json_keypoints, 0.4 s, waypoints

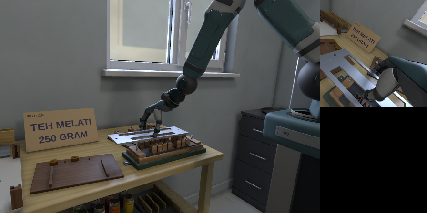R 312 -445 106, 25 3 -97, 15 -99 1, 55, tips 15 12 125, 21 83 125, 4 81 125. Base. Camera 727 212 365, -56 -80 -20, -82 56 5
{"arm": {"points": [282.1, -448.6, 221.7, 306.7, -407.7, 105.3, 317.6, -482.3, 105.9], "thumb": [14.9, 12.0, 124.6], "index": [20.9, 83.4, 125.3], "middle": [4.0, 81.5, 124.9]}, "base": [0.0, 0.0, 0.000]}

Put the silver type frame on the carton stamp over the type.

{"arm": {"points": [283.7, -448.4, 222.4, 308.9, -414.8, 106.0, 317.6, -474.8, 106.3], "thumb": [17.4, 39.7, 119.5], "index": [20.3, 62.9, 122.3], "middle": [4.3, 74.2, 123.2]}, "base": [-71.9, 0.0, 0.000]}
